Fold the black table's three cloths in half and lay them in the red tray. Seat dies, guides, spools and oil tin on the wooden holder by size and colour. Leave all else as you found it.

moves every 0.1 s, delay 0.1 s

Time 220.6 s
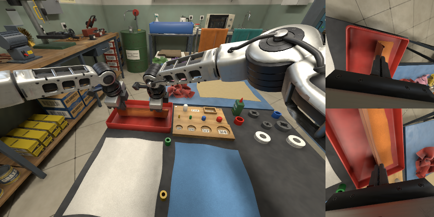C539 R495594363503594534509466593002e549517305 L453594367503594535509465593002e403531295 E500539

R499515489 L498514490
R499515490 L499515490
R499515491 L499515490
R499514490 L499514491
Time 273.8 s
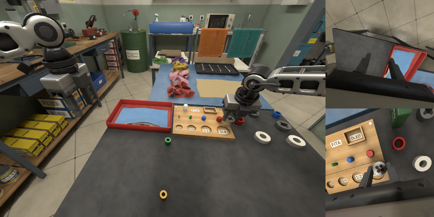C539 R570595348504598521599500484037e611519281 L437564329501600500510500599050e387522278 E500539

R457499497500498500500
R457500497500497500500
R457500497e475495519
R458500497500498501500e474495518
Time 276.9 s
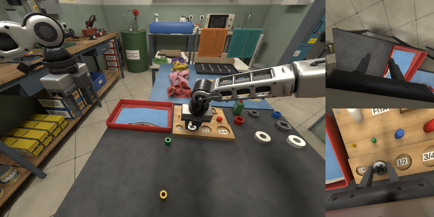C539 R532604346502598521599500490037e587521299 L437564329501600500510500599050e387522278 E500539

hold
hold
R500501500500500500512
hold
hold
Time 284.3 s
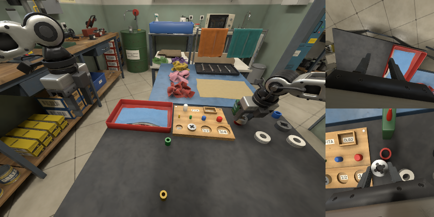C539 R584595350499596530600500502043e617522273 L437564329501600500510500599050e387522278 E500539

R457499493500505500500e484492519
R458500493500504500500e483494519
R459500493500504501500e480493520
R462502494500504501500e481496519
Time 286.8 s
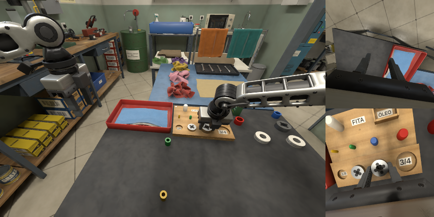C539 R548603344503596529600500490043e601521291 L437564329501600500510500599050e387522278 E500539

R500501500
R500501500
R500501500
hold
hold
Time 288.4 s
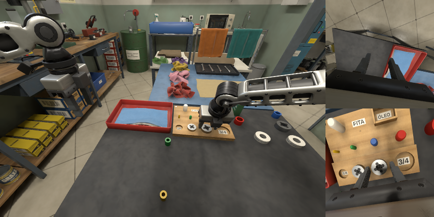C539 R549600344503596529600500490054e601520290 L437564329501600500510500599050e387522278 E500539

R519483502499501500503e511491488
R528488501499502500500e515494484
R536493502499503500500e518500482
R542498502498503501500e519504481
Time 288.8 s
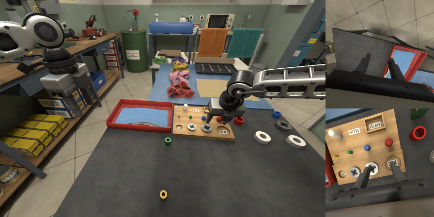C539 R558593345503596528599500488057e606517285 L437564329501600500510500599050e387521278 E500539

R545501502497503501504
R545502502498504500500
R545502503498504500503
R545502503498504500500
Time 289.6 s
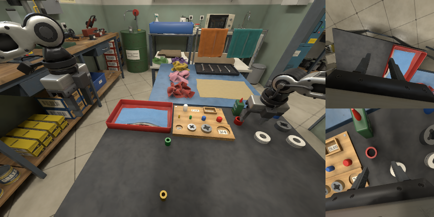C539 R597595347504598522598500478068e619522270 L437564329501600500510500599050e387522278 E500539

R545502504499502500500
R545504503
R544504504
R544504504
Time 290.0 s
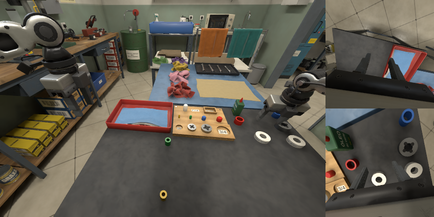C539 R617596348504598520597501476068e621524268 L437564329501600500510500599050e387522278 E500539

R543504504
R540506504
R533508504
R523511502
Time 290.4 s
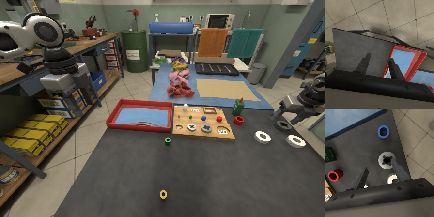C539 R635598350504598520597501476068e620527269 L437564329501600500510500599050e387522278 E500539

R513513501
R506515501
R502515501
R500511500
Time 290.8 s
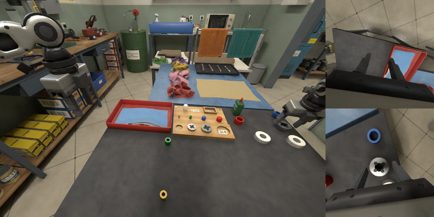C539 R640604350505598520597500476068e619531272 L437564329501600500510500599050e387522278 E500539

R499507500
hold
R500501500
hold
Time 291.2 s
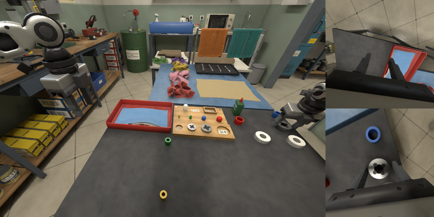C539 R640607350505598520597500476068e618532273 L437564329501600500510500599050e387522278 E500539

hold
R500500500500501500460
R500500500500501500460
R500500500500500500460
hold
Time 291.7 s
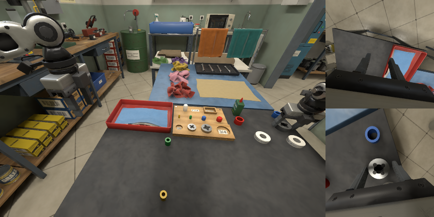C539 R640607350505598520597500475068e618532273 L437564329501600500510500599050e387522278 E500539

R500500500500500500460
R500500500500500500490
R500500500500500500490
R500500500500500500490
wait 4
R500496500
R500492500
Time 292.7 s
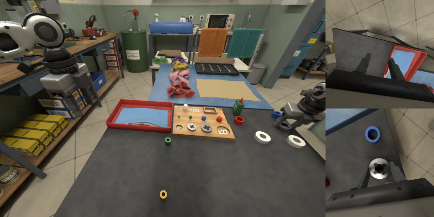C539 R640607350505598520597501475054e618532273 L437564329501600500510500599050e387522278 E500539

R498484500
R495479500e502487494
R489478498
R481481497
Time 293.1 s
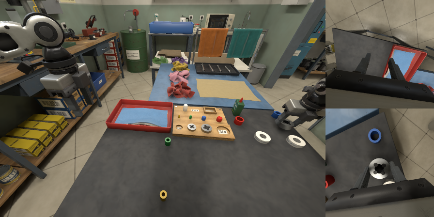C539 R639602350505598520597500475054e619529271 L437564329501600500510500599050e387522278 E500539

R472487495
R464492494
R459496493
R457498493
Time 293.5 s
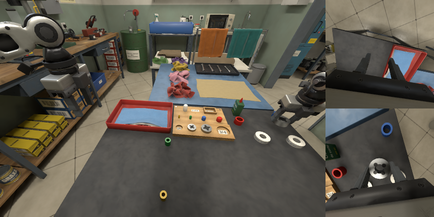C539 R627596348505598520597500475054e621526267 L437564329501600500510500599050e387522278 E500539

R457499493
R457499493
R456499494
R456499494500499500500
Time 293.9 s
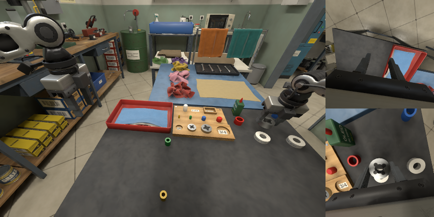C539 R609596345505598520597500475054e622524266 L437564329501600500510500599050e387522278 E500539

R456499495500497500500
R456499496500495500500
R456500497500494500500
R457500498500493500500
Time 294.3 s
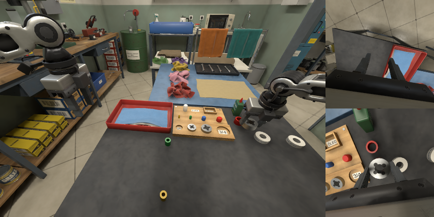C539 R589596343505598520598500479054e619523270 L437564329501600500510500599050e387522278 E500539

R461501499500494501500
R466503499500495501500
R474506499500496500500
R481508499
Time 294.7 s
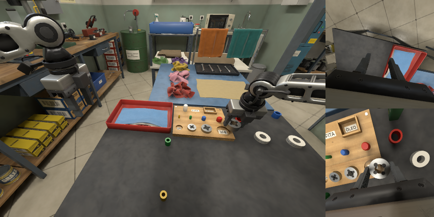C539 R572597342502598521599500488054e615522277 L437564329501600500510500599050e387522278 E500539

R489507500
R494505499
hold
hold
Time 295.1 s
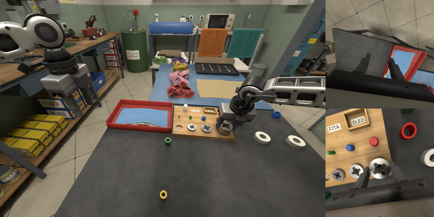C539 R567600342502598521599500489054e612523280 L437564329501600500510500599050e387522278 E500539

R500499500
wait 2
R500501500
R500503500
R500504500
R500503500
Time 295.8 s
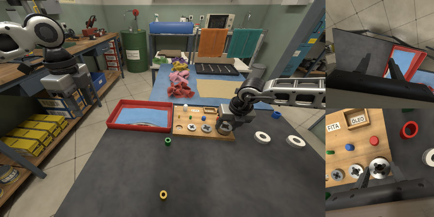C539 R566601342502598521599500489054e612524281 L437564329501600500510500599050e387522278 E500539

R500503500
R500503500
R500502500
R500501500
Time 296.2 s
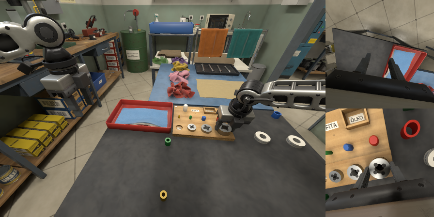C539 R567603342502598521599500489054e612524281 L437564329501600500510500599050e387522278 E500539

R500501500
R500502500
R500502500
R500501500
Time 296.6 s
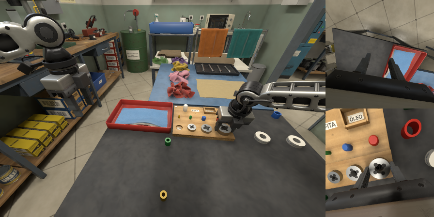C539 R567604342502598521599500489054e611525281 L437564329501600500510500599050e387522278 E500539

R500501500
hold
R500501499
R500502499
hold
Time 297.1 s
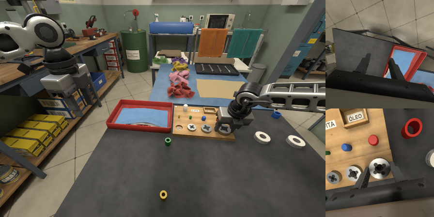C539 R567604342502598521599500489054e611525281 L437564329501600500510500599050e387522278 E500539

hold
R500499500500500500500
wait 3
R500500500500500500510
hold
hold
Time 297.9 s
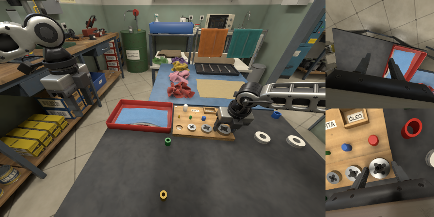C539 R567604342502598521599500489064e612525281 L437564329501600500510500599050e387522278 E500539

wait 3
R500499500 L500499500
R500494500e500494500 L500494500e500494500
R500486500e500486500 L500486500e500486500
R500479500e500480500 L500479500e500480500
R500475500e500477499 L500474500e501477501
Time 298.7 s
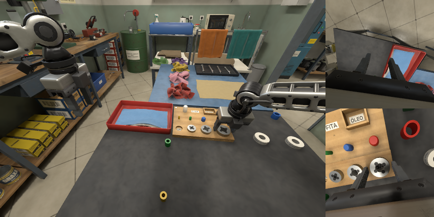C539 R567604342502598521599500489064e612525281 L437564329501600500510500599050e387522278 E500539

R500475500e501478499 L500475500e501478501
R500477500e500479500 L500477500e500479500
R500480500e500480500 L500480500e500479500
R500480500e500480500 L500481500e500480500
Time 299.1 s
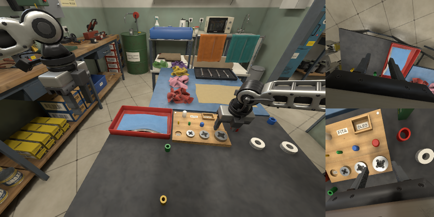C539 R567603342502598521599500489064e612525281 L437562329501600500510500599050e387521279 E500539

R500481500e500480500 L500481500e500480500
R500481500e500480500 L500481500e500480500
R500482500e500480501 L500482500e500481500
R500486500e499481502 L500486500e499482500
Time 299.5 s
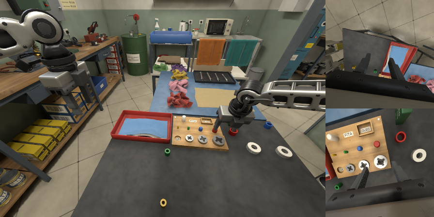C539 R567603342502598521599500489064e612525281 L436563329501600500510500599050e387521278 E500539

R500493500 L500493500e499488499
Le500497500
L500500500
hold
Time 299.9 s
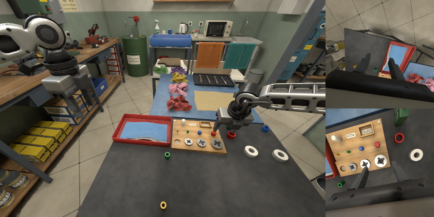C539 R567605342502598521599500489064e611525281 L437565329501600500510500599050e387522278 E500539

hold
R500501494499500500500 L500499500
R501504487498501500497
R502507476497501501500
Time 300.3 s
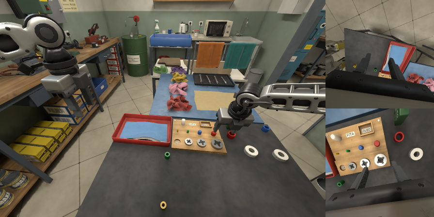C539 R567605340502598520599500489064e612525281 L437564329501600500510500599050e387522278 E500539

R502509467495502501500
R502510460494502501500
R502511458494502501496
R503512457493502501500e512504482
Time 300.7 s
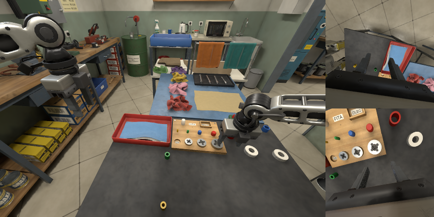C539 R568609326501599513599500487057e616527275 L437564329501600500510500599050e387522278 E500539

R503512456493503501497e511504482
R502511456493503501500e512508480
R502512456493502501500e512512479
R502512457493502502500
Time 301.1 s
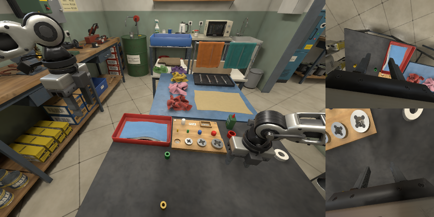C539 R569614306500600503598500483054e622529267 L437564329501600500510500599050e387522278 E500539

R503512457493502502495
R502511456494502501500
R502511456494502501500
R502511457493503501500
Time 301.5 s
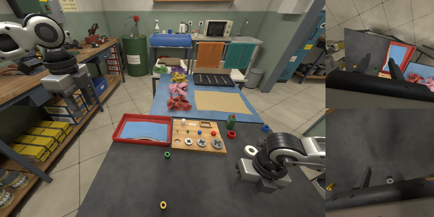C539 R570619287498600494598501480049e626534257 L437564329501600500510500599050e387522278 E500539

R502512458493502501497
R501512462495502501500
R500512468496502501500
R499511476e500507489
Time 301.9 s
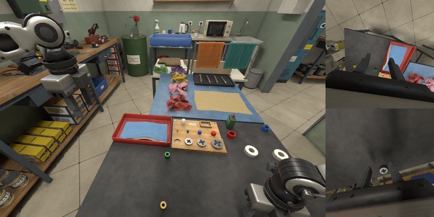C539 R570624270496599485597500476046e628536248 L437564329501600500510500599050e387522278 E500539

R498510483
R498507489499500500500
R499505495
R500503498
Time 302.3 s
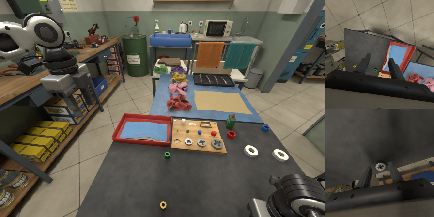C539 R570628263496598483597500475046e629538245 L437564329501600500510500599050e387522278 E500539

hold
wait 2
R500501500
R500502499500500500497
R499505497
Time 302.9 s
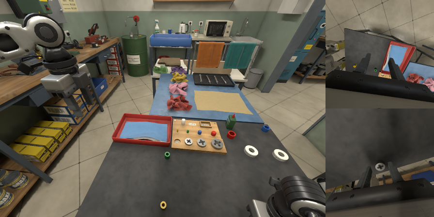C539 R570629263496598483597500475046e629539245 L437564329501600500510500599050e387522278 E500539

R499507496
R499507496
R499507495
R499505497
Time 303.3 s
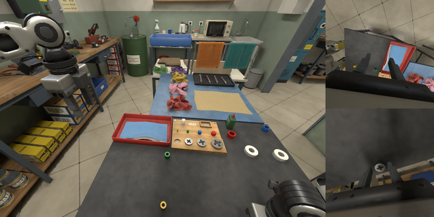C539 R569631261496598483597500475043e628540247 L437564329501600500510500599050e387522278 E500539

R500503498
R500502499
hold
hold
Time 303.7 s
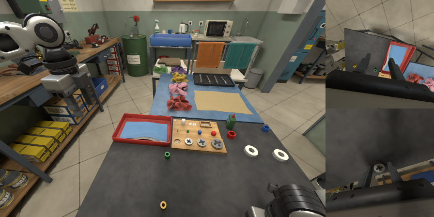C539 R569633260496598483597500475043e628540247 L437564329501600500510500599050e387522278 E500539

hold
R500499500500500500460
R500499500500500500460
R500500501500500500468
hold
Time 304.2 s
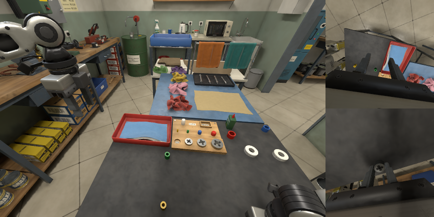C539 R569633260496598483597500475029e628540247 L437564329501600500510500599050e387522278 E500539

hold
R500500500
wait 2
R500497501
R499494503
R495489508
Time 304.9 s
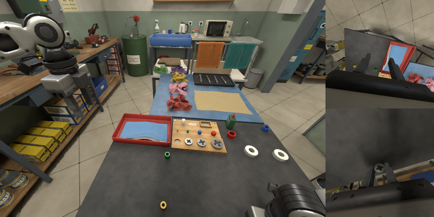C539 R569633261496598483597500475029e628540247 L437564329501600500510500599050e387522278 E500539

R491486515
R486485523
R483486529500499499500
R480489533500498500500e488506534
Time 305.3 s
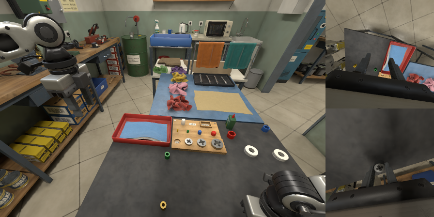C539 R565627267496598483597500476029e627540252 L437564329501600500510500599050e387522278 E500539

R478493536500498500500
R477496537500498500500
R477497539500498500500
R477498539501497500500
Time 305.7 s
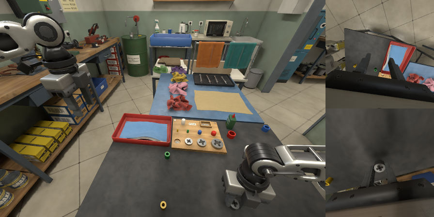C539 R556623282497598483598499478029e620542268 L437564329501600500510500599050e387522278 E500539

R477498539501497500500
R477498539500498500500
R477498539500498501500
R477497539501497501500e471500527
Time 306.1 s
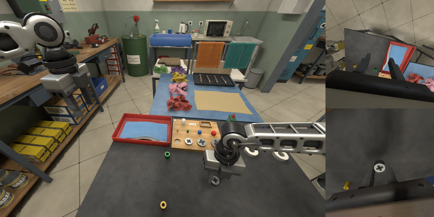C539 R546623299498598483598499482029e610544282 L437564329501600500510500599050e387522278 E500539

R477497539501497500500e471499525
R477498539500497500500e468501524
R477499539500498500500
R478498538501498500500
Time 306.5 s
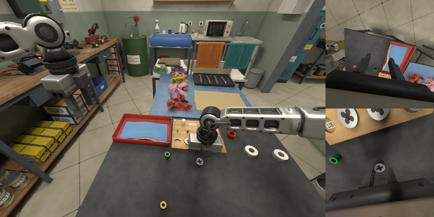C539 R536622316498598482599500487029e597545293 L437564329501600500510500599050e387522278 E500539

R478498537501498500500
R479500535
R481501532500499500500
R483503529
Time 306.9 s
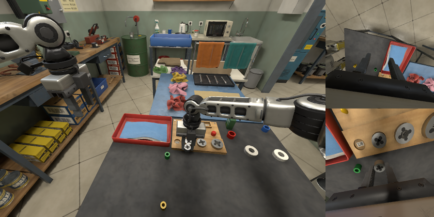C539 R526622332498598482599500489029e582546301 L437564329501600500510500599050e387522278 E500539

R485504526
R488506520501500500500
R492507515
R495507510
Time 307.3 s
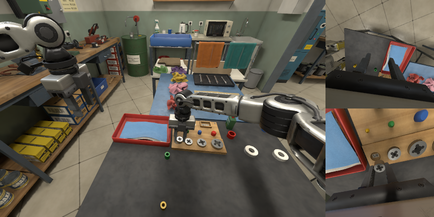C539 R519624343499598482600500490029e569548304 L437564329501600500510500599050e387522278 E500539

R497505506
R499503502
hold
hold
